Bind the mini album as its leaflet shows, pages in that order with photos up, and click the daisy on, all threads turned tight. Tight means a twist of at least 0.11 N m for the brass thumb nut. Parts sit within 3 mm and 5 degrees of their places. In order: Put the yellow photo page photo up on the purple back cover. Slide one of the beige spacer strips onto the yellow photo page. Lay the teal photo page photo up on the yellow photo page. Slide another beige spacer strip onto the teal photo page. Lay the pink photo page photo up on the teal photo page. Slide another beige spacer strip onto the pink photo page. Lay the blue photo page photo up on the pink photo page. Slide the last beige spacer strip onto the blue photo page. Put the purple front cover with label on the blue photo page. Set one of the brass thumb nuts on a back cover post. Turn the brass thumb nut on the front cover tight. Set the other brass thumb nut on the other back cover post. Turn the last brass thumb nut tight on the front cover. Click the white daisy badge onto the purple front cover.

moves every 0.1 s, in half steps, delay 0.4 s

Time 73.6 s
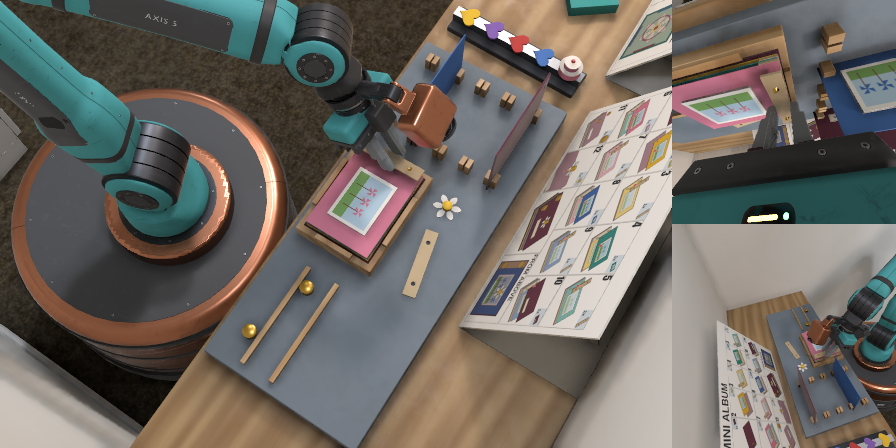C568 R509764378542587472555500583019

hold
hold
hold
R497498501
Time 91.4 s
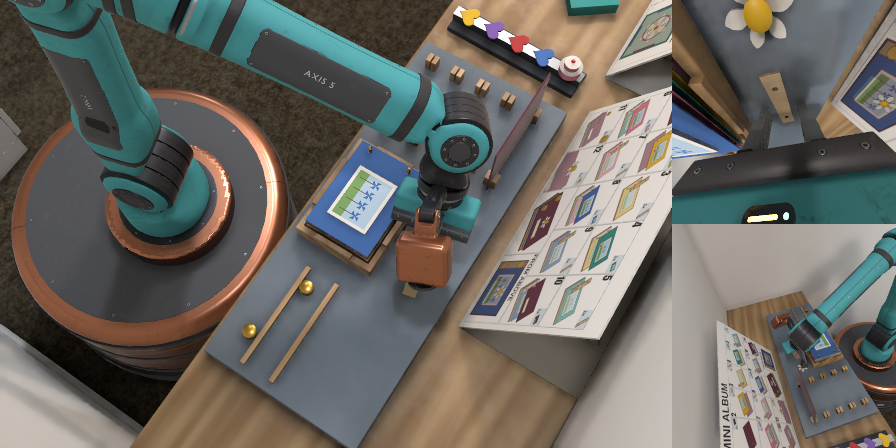C568 R518776341482586453593500464036

R499498502
hold
hold
R500474500500492500500
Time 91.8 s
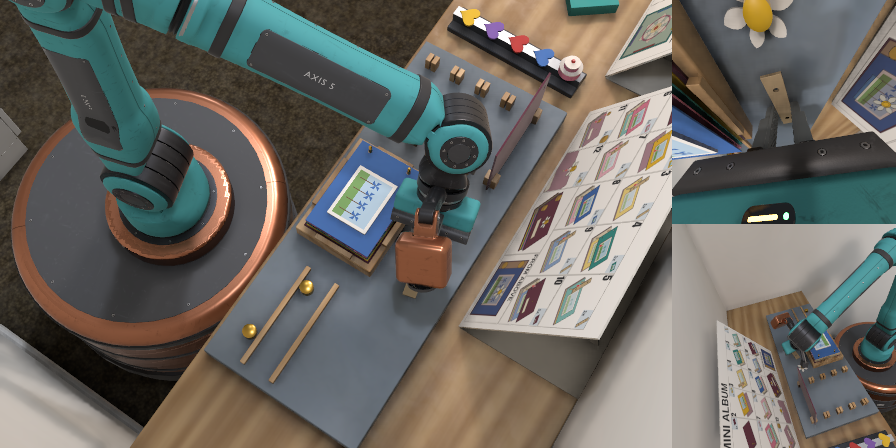C568 R518777341482586453593500464019

R500454500500482500500
R498440506500470500500
R497442516500460500500
R492452531498454499500
R489460543499452497500
R484466552501452498500
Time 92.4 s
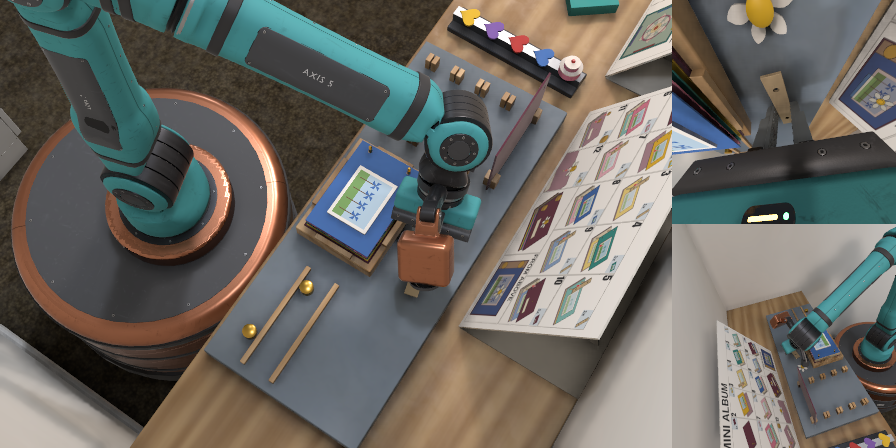C568 R518774341483586452594500467019

R485470556501452498500
R484472558500452500500
R484472558500452500500
R482470557500452500500
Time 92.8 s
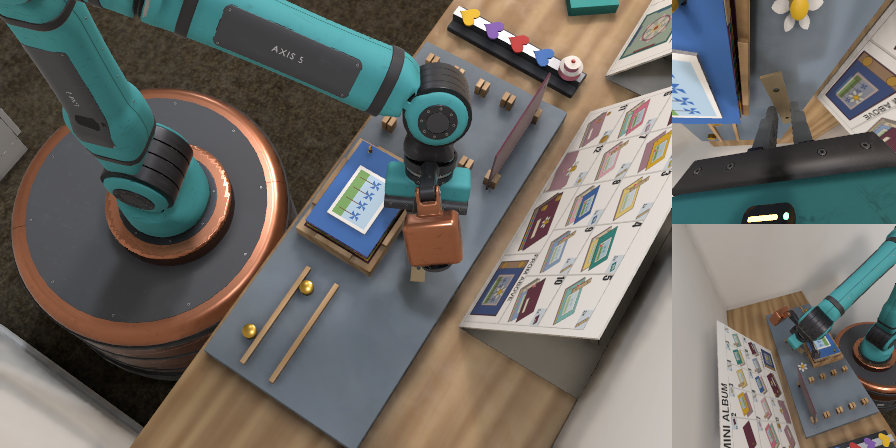C568 R517766345495586449600500491019

R482470557501452498500
R482470557501452498500
R484472558503452499500
R484470558502452501500
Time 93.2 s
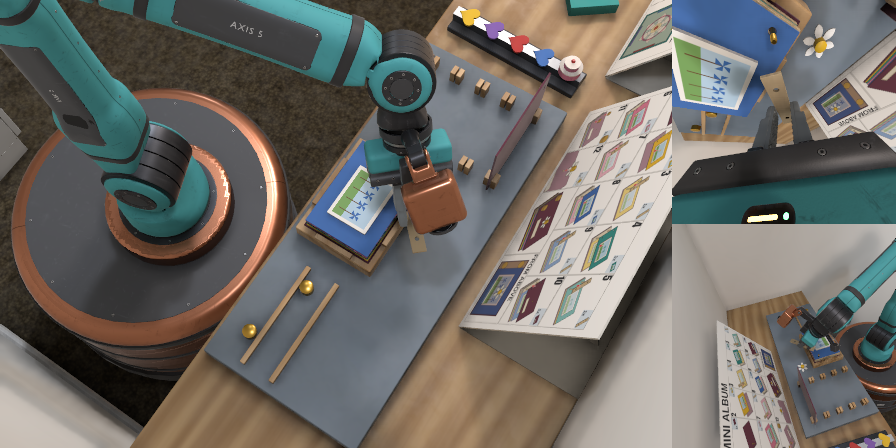C568 R515761354509586450598501519019

R483472560502452501500
R483476560500452500500
R483482555501452498500
R486502546501454498500
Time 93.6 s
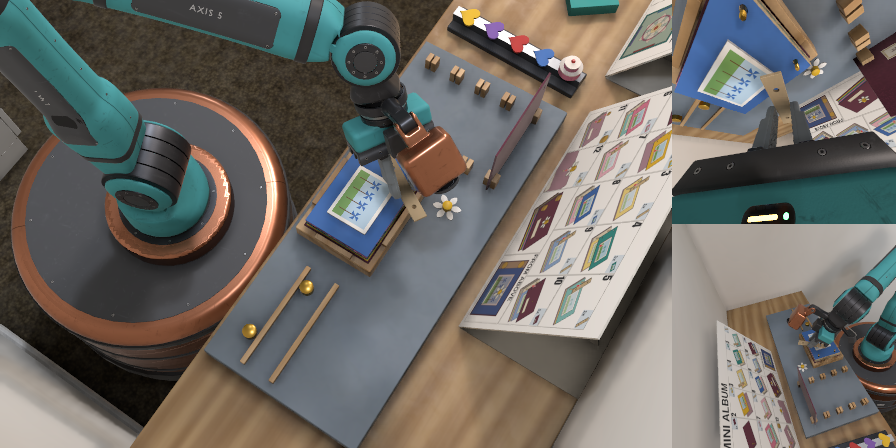C568 R512756364523586454589500546019

R491522535501458498500
R495536522502468501500
R496534511502478501500
R497524503
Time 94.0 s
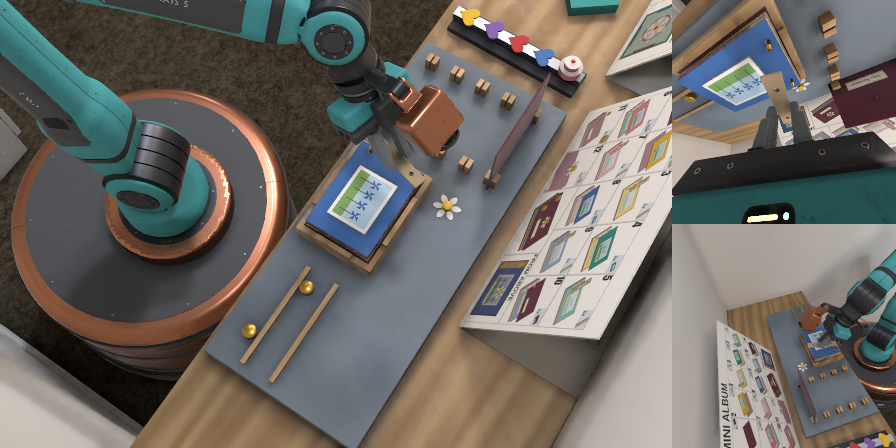C568 R510752373534586462573501568019

R497510501500494500500
hold
hold
hold
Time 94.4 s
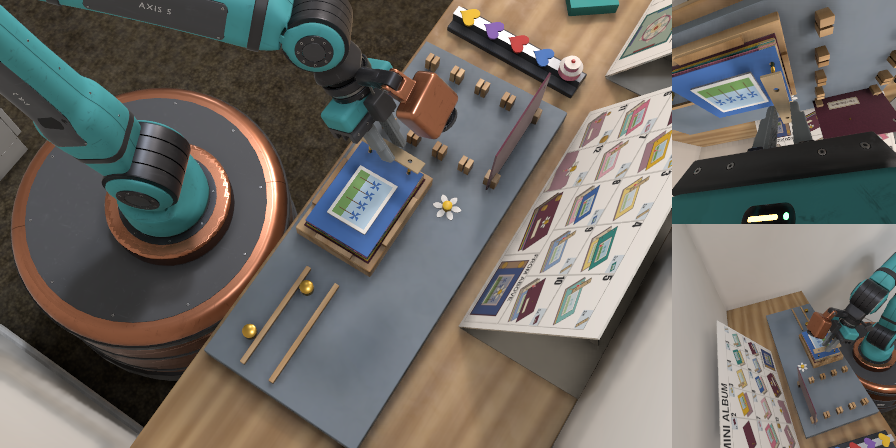C568 R509757378541586471557500582019

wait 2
R498500499
R498506499
R497510501
R497512501
R497512501
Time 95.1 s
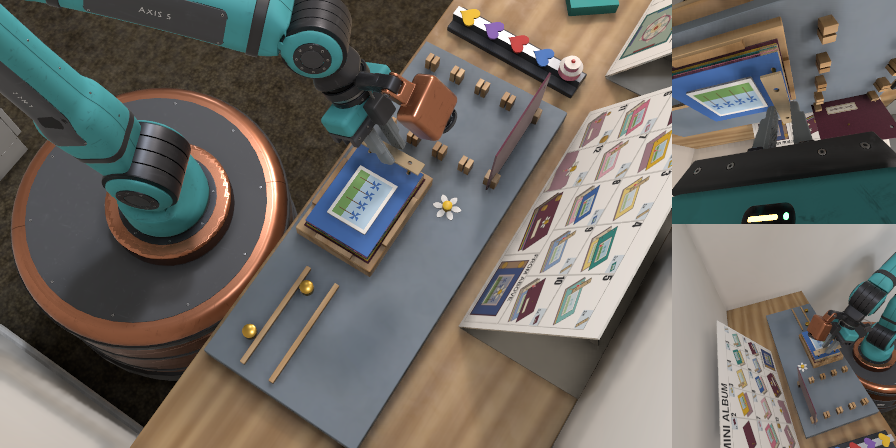C568 R509759378542586472555500584019

R498510499
R498510499
R498510499
R497510501
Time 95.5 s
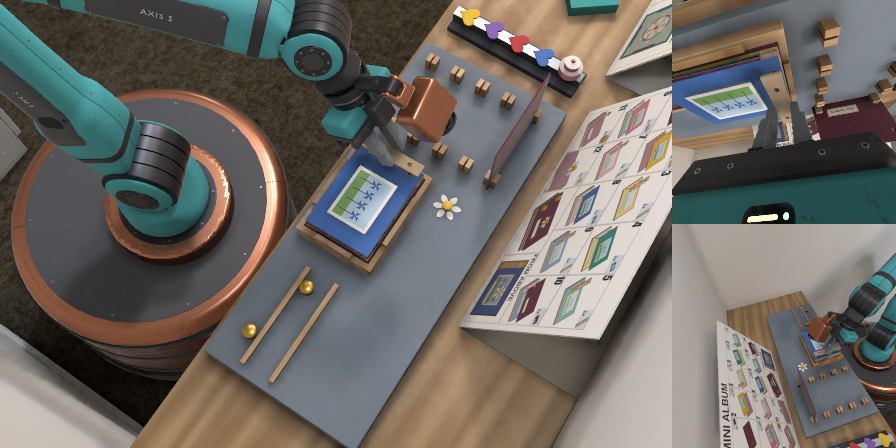C568 R509760378542586472555500583019

R497510501
R497510501
R498510499
R498510499
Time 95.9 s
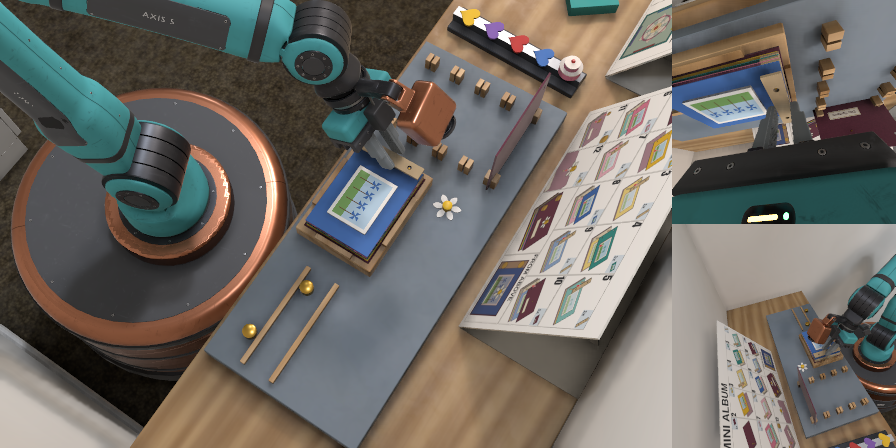C568 R509763378542586472555500584019

hold
hold
hold
R497498501501500498510
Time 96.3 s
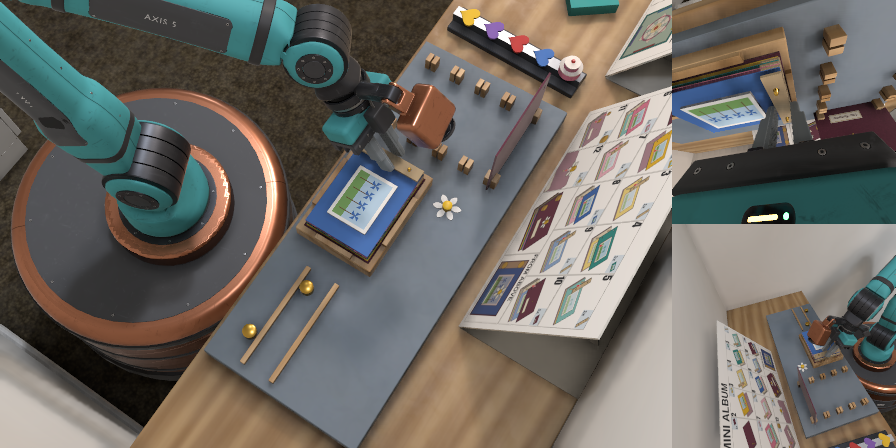C568 R509764378542586472555500584019

R497498501501500498509
hold
hold
hold
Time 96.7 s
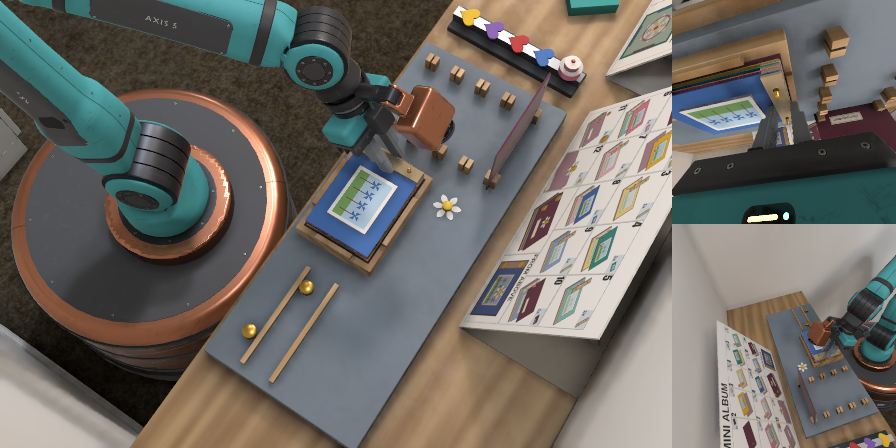C568 R509765378542586472555500584019

R498498499
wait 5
R503470499501496498500
R508446496501490496500
R515442492504480489500
R524460489505470483500
R532478485505464476500
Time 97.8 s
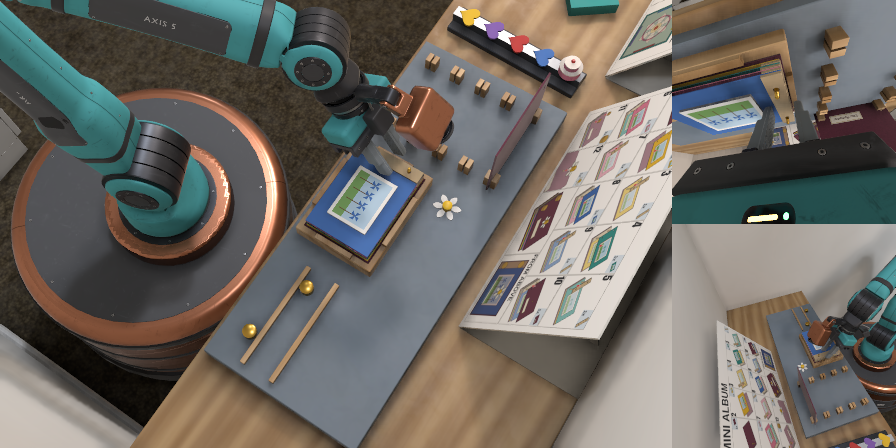C568 R509766378543586472555500584028

R534484484504460474500
R534486484504460474500
R534486484504460474500
R534486484506460475500
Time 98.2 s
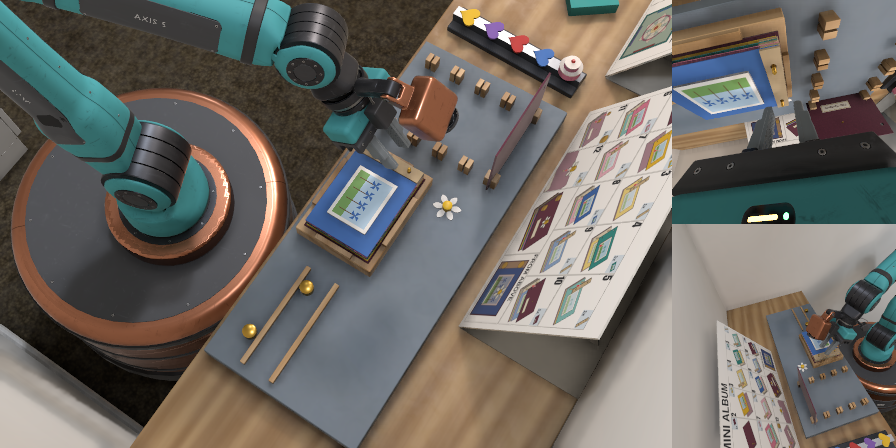C568 R511758377549584478547496588028

R533488483506460475500
R532486485506460473500
R532486485505460472500
R532484485505460472500
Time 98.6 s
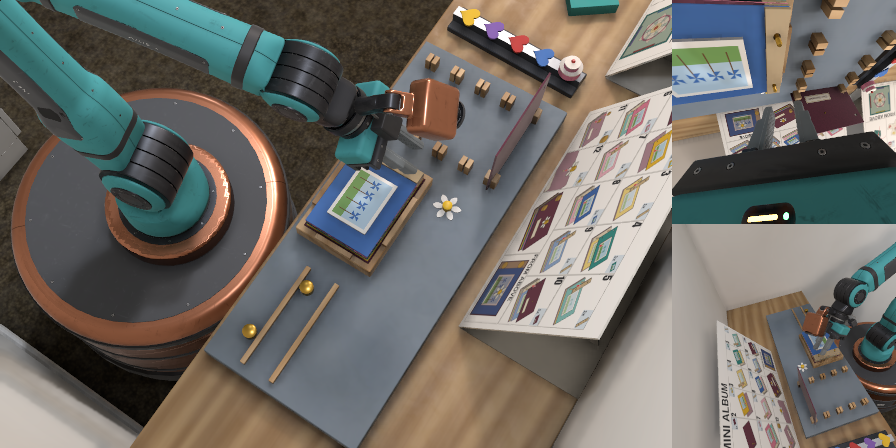C568 R517756375562578492527489596028

R532484485505458472500
R529484486506458475500
R529486486506458475500
R528486486506460475500
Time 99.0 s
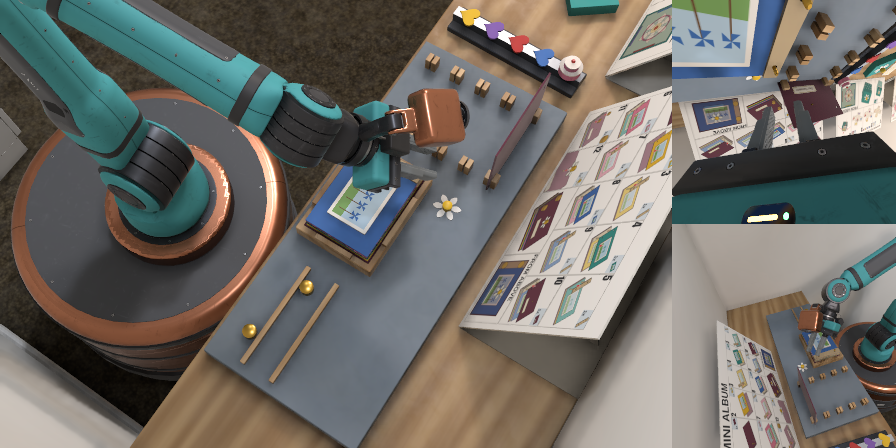C568 R522755372573568510502483599028

R528486486506460475500
R527486487506460475500
R525486487506458475500
R525486487506458475500
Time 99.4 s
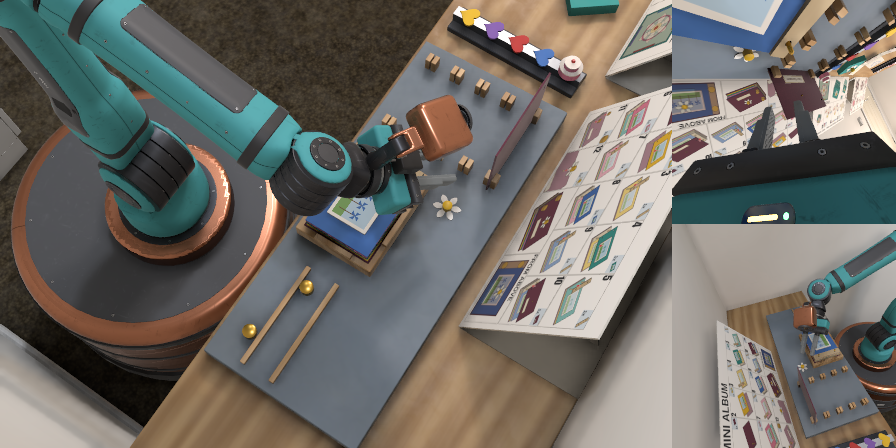C568 R528752369577555532473482595028

R524488484506458475500
R525486487506458475500
R524488489506460475500
R523490499507462477500
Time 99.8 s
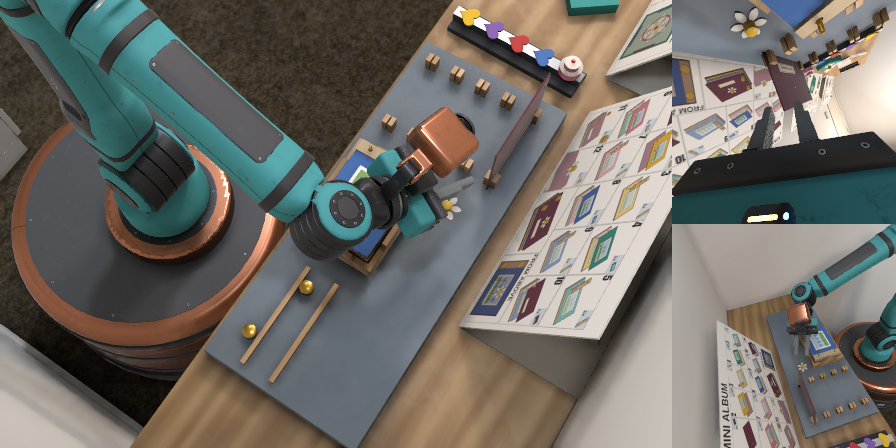C568 R533750367575544549452485587028

R520494510507466479500
R515498519505472483500
R512498521504480489500
hold
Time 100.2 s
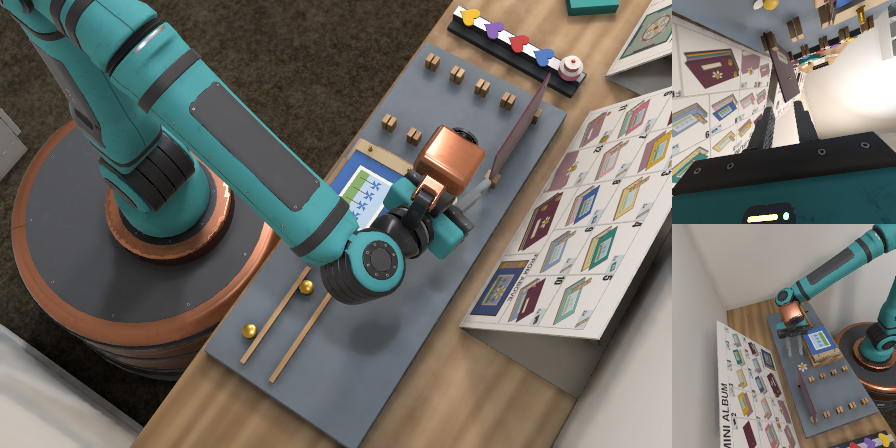C568 R538748365565530569429493570028

hold
R499498504501498498500
hold
hold
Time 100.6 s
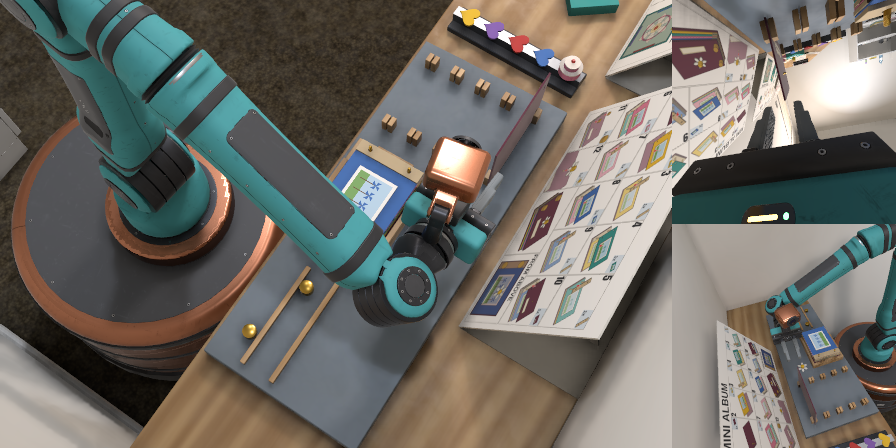C568 R541748366555522580418499557028

hold
R507504517
R516510530
R523516541
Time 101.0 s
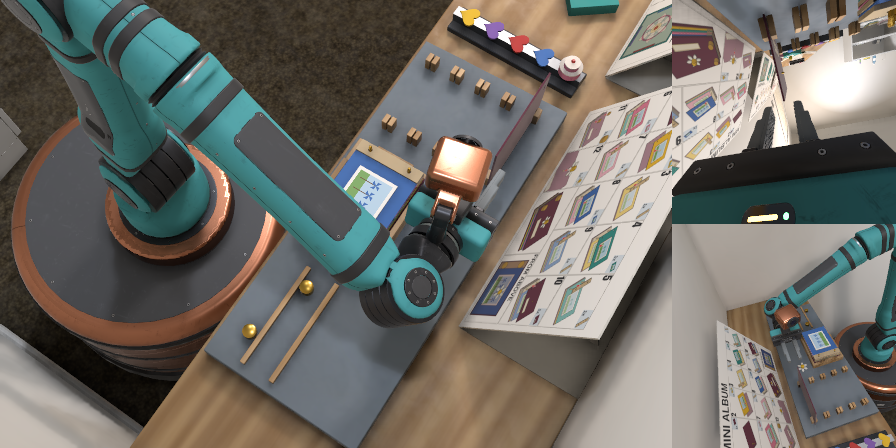C568 R541748367554520582416500555028

R523516541
R520514536
R514510528
R507504517
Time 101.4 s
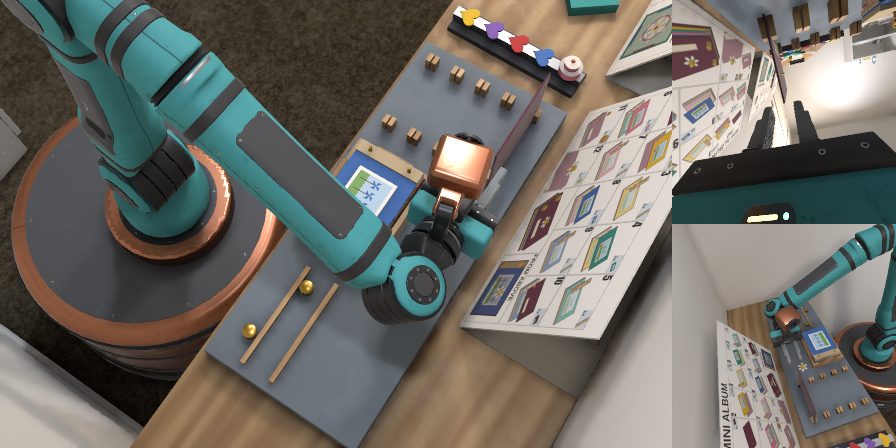C568 R542749369554520582416500555028

hold
hold
R499496502498500499472
hold
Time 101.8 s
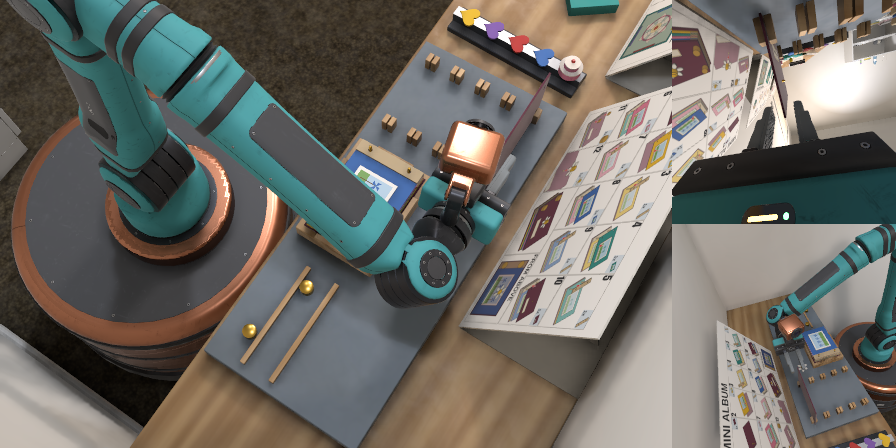C568 R546752375554520582416500555028

hold
R497498501
hold
hold
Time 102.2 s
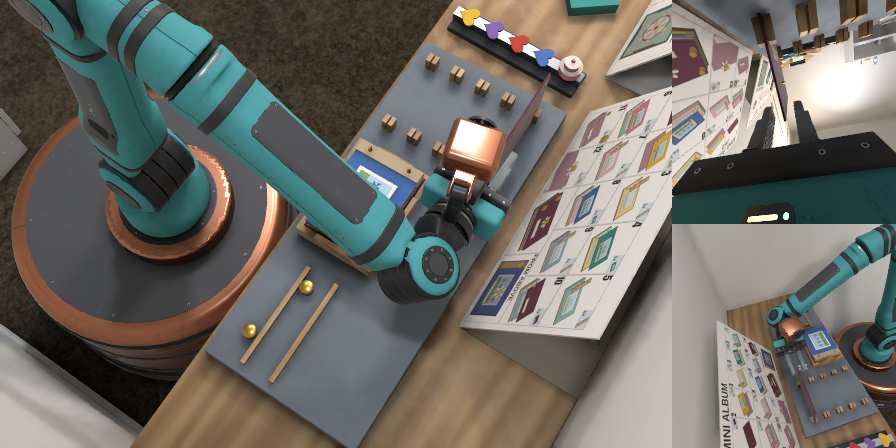C568 R547752376554521582416500555022

R496472499501500503500
R492448493503502505500
R477438478508502515500
R463452463513504527500
R456472461520504538500
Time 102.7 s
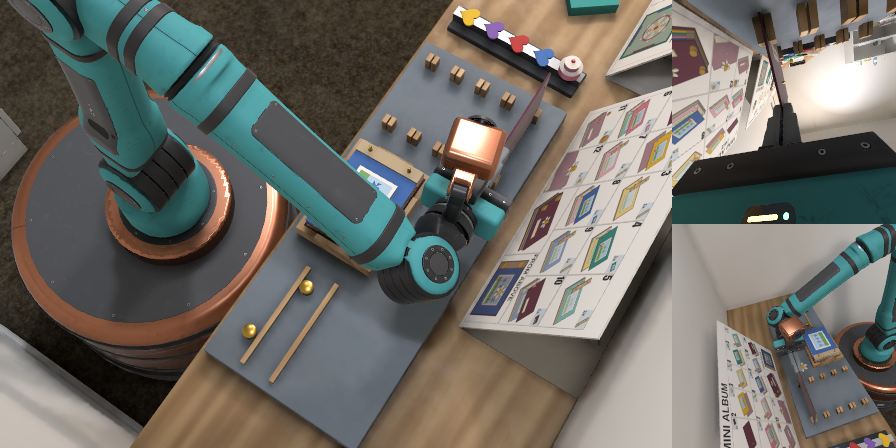C568 R547752376554521582416500555002

R456484465520506542500
R460492475522506543500
R461492477522506543500
R460494479522506543500
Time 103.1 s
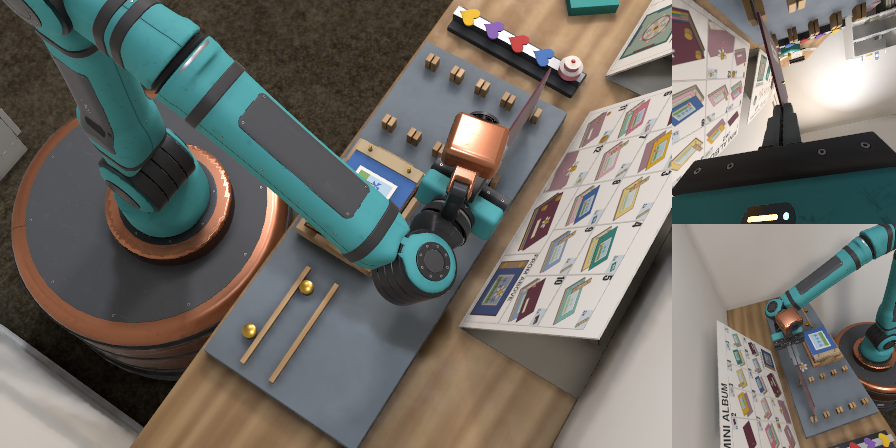C568 R544744372553522582417492556002

R460494479520506542500
R458494479520506542500
R458494479520504542500
R457496476522504543500
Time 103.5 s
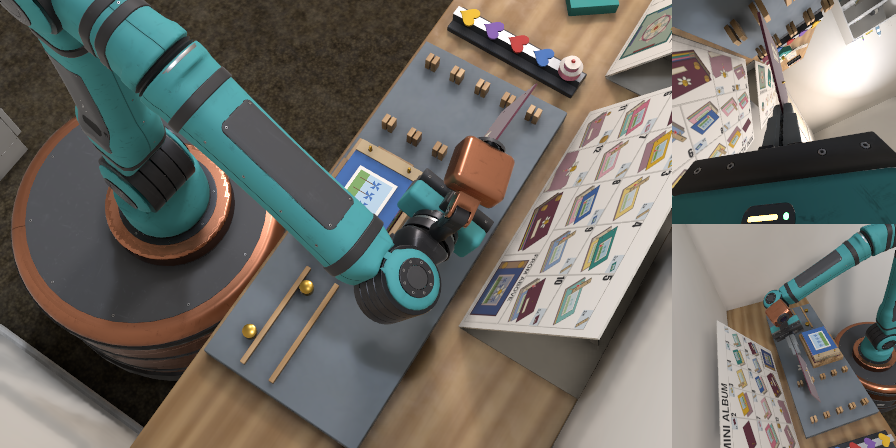C568 R538742367551524583423469556002

R453498475522506543500
R450502474522506543500
R444504472522506543500
R438510470522504543500
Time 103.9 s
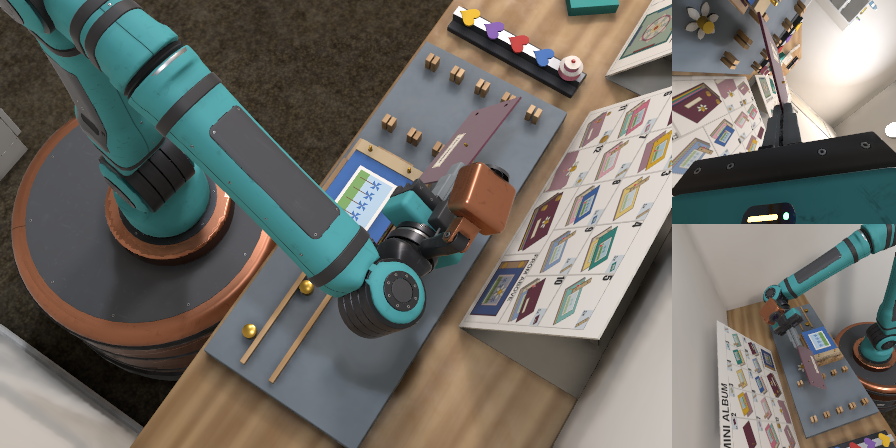C568 R530742363547525584438441552002

R435512467522504543500
R431514466520504544500
R429514465520506544500
R429516465520506544500
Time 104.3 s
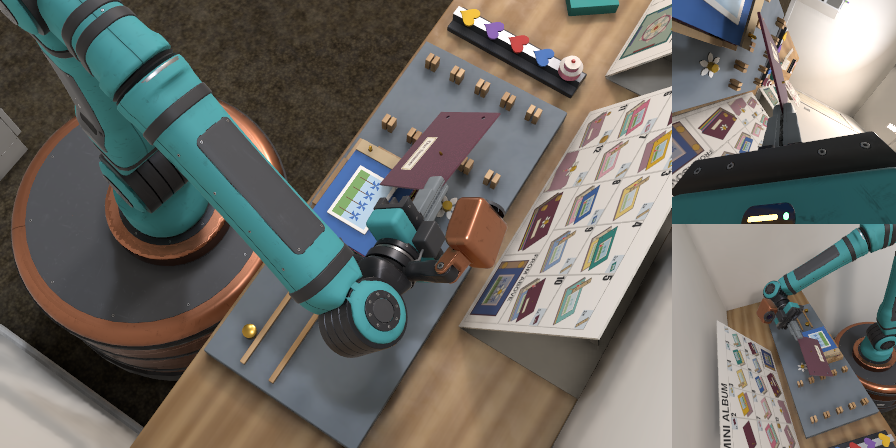C568 R522742358544525586457422545002

R431516466520506542500
R442516471521504540500
R457516478518504535500
R472514489514502528500
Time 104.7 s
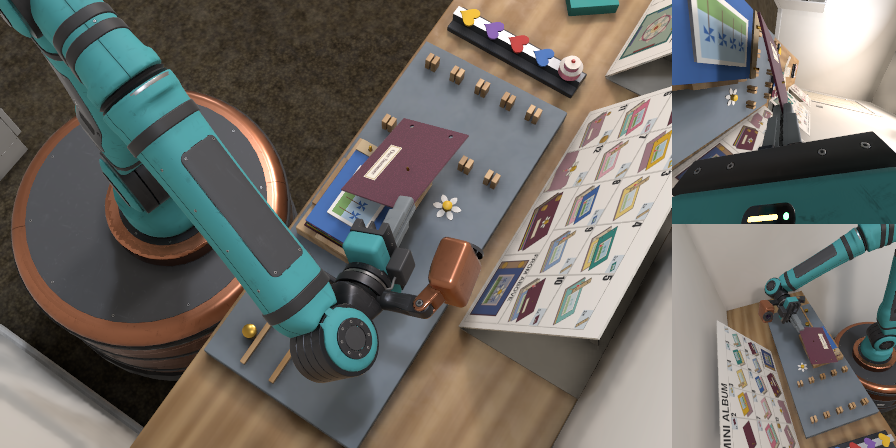C568 R511745352540525588480408535002

R485512495510502520500
hold
R497502501503500505500
hold
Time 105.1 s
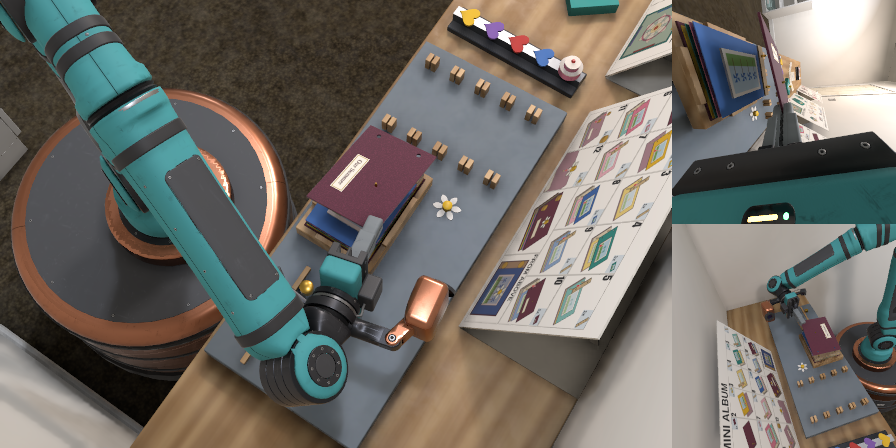C568 R501748347538523590503403523002

hold
hold
hold
hold
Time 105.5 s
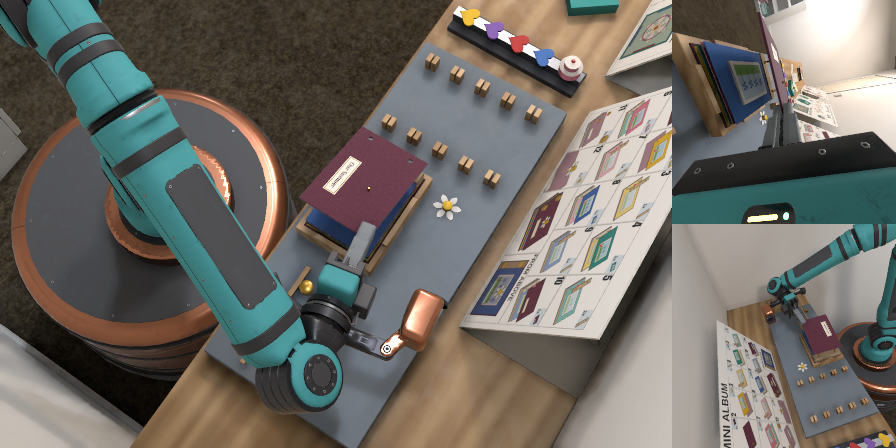C568 R500749346536522591512402519002

R499500504
R499502504
R499506504
R499508504500498500500
R499510502
R499512502
R497512501
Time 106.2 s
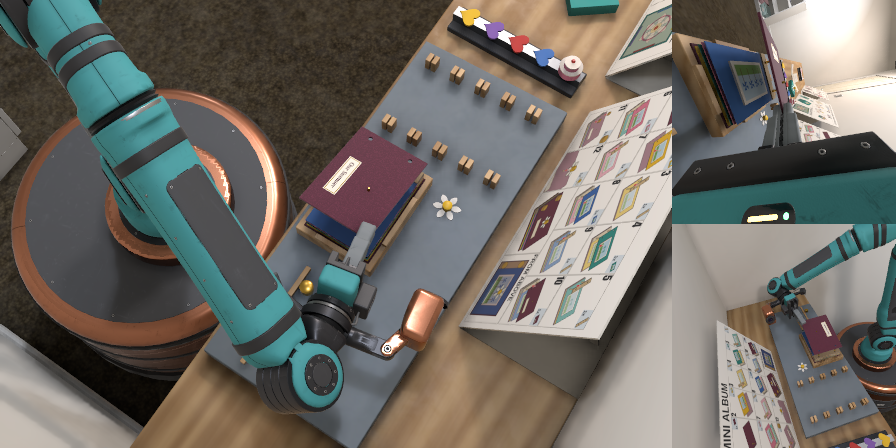C568 R500750346536522591512403518002

R497512503
R497512503
R499512502
R499512502
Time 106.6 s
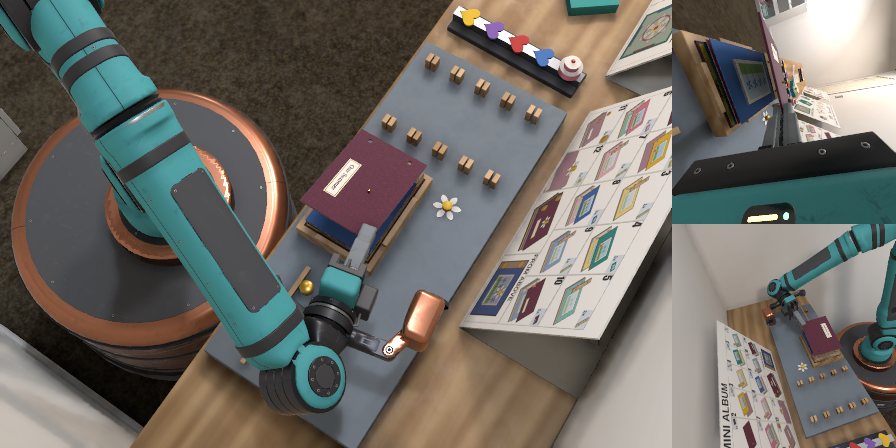C568 R500752346535522591512403519002

R499510502
R497510503
R497510503
R497508501
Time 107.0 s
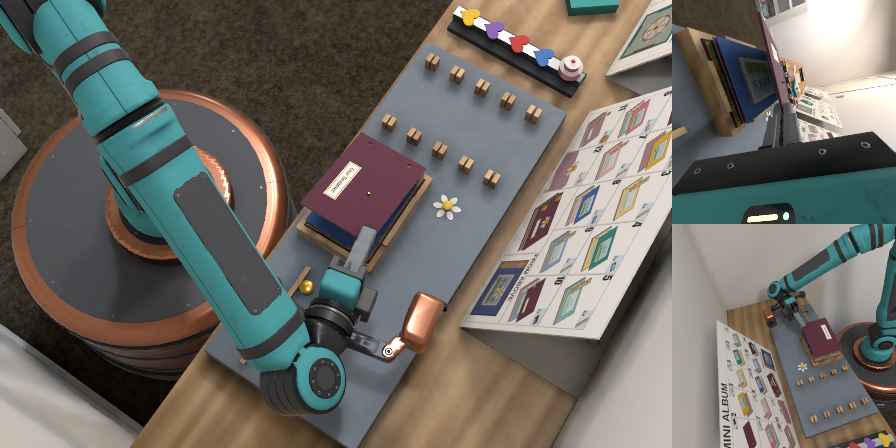C568 R500755346535522591512403519002

hold
R499500502
hold
hold
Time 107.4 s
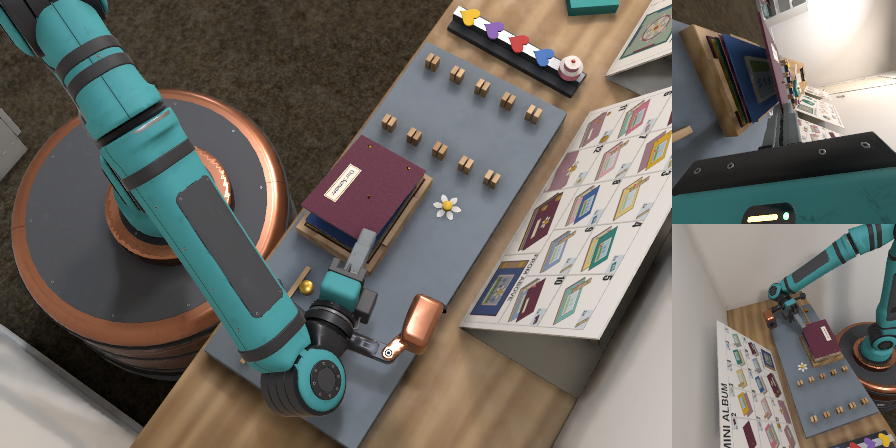C568 R500757346535522591512402518002

hold
R497498501500500500534
hold
hold
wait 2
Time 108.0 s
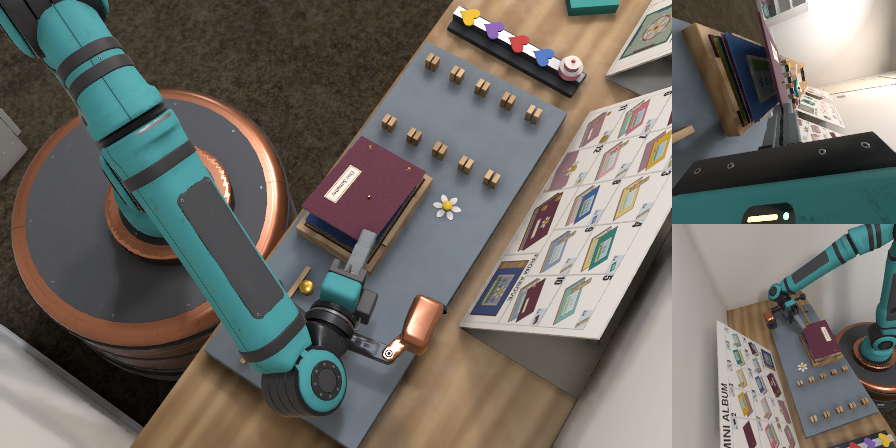C568 R500757346535522591512403519002

hold
R485496481
R474496463497502501500
R467500458486502506500
R467504471476504511500
R471508487466504516500
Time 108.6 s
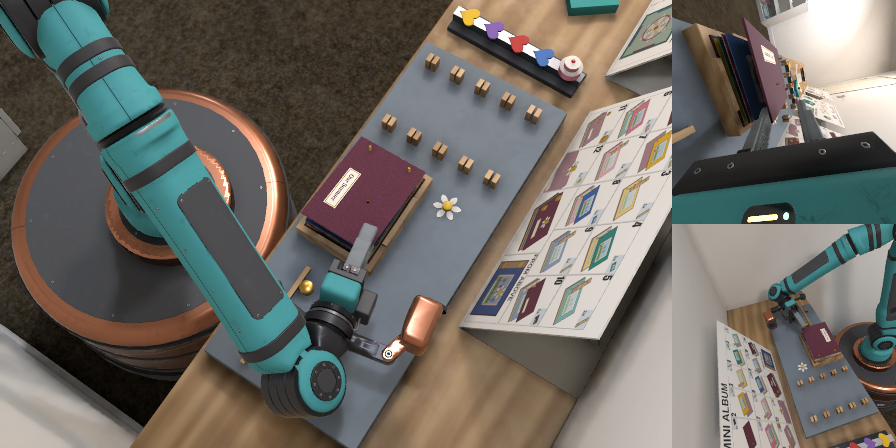C568 R500757346535522591512403518036

R475510492461504519500
R476510495458504520500
R476510495456504520500
R475510494456504520500
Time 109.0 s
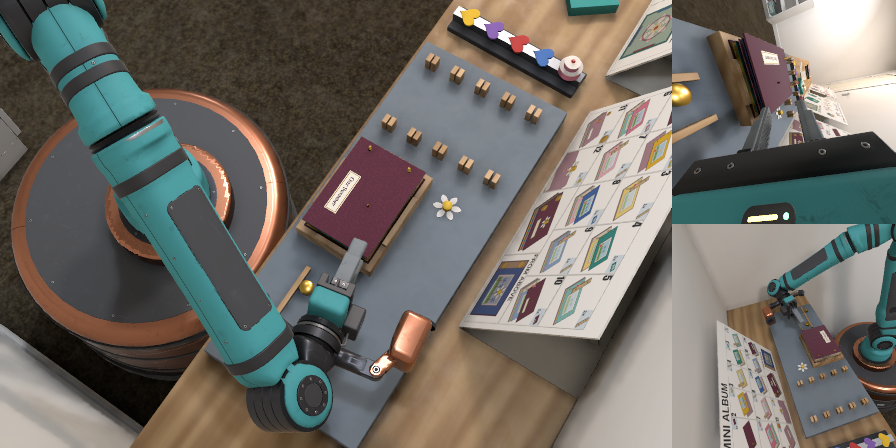C568 R495758340536528589515404524036

R475510494456504520500
R475510492456504520500
R475508494456504520500
R475508494458506520500
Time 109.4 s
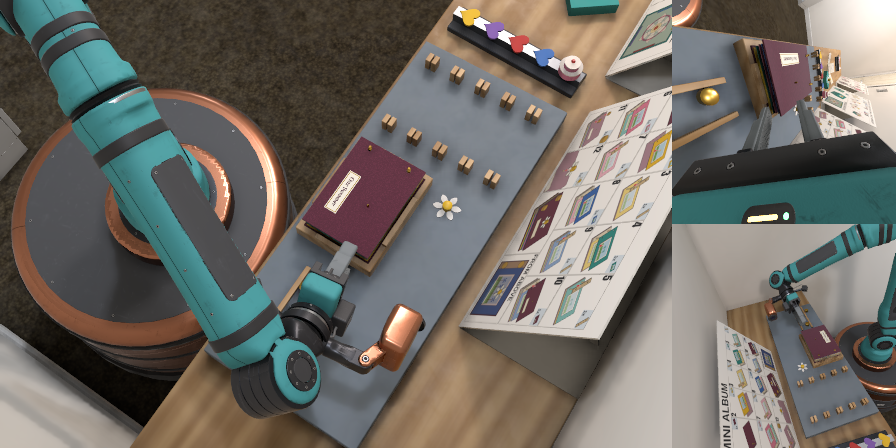C568 R491760339533551579527414544036

R475506494458506520500
R475506492458504520500
R474506490456504520500
R474506490456504520500
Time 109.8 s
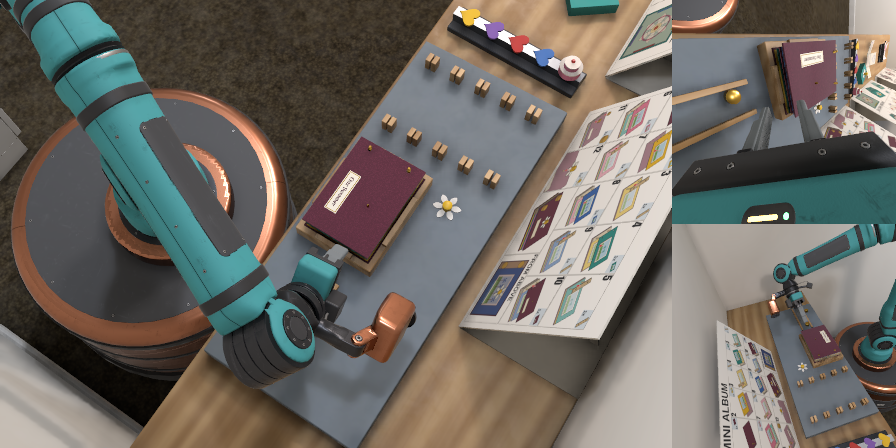C568 R487762338527573563537432563036

R474506490456504520500
R476508490456504520500
R480512490457504518500
R484516491461504517500
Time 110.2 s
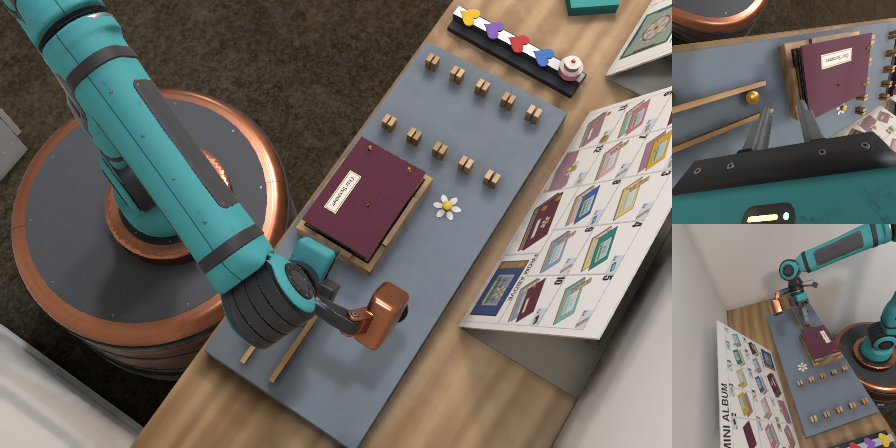C568 R484763336520586546546450574036

R488520492464504516500
R492518493473504513500
R495514496479502508500
hold
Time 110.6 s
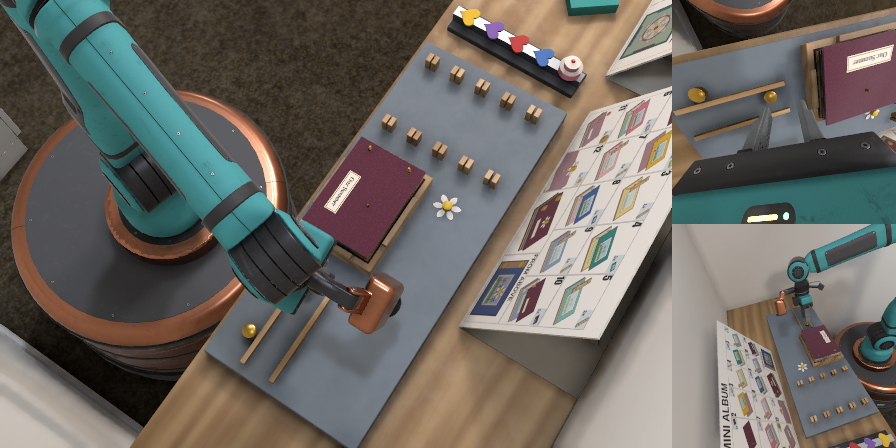C568 R479765334509598520552479582036

R497502501495500503500
hold
hold
hold
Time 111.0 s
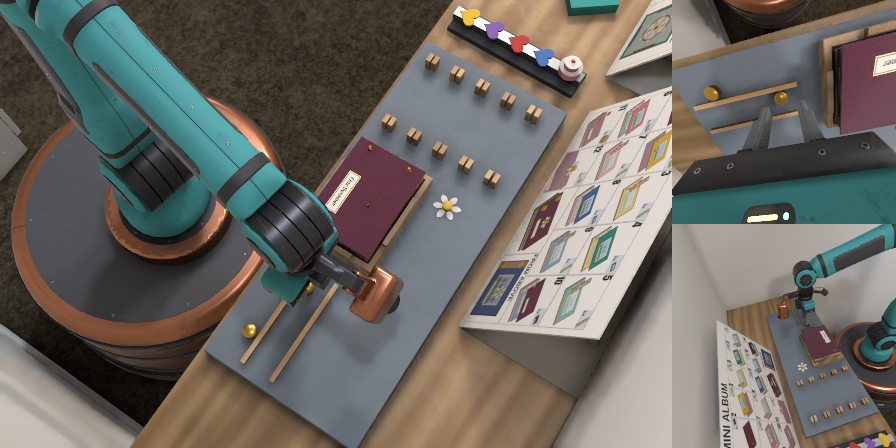C568 R478769333501600502555497583036

R498518499
R498536499
R498546499
R498538499
